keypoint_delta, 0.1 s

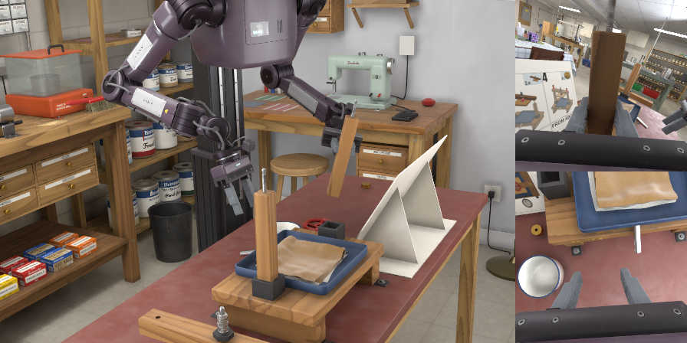R -54 583 1559, 31 93 -22, -56 0 -83, 56. L 218 489 1721, -4 3 -100, -97 -23 4, 34. Base. Camera 1476, -1 30 95, 100 4 0

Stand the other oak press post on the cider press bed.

R500500500 L499491449504504503439487501 B500500500
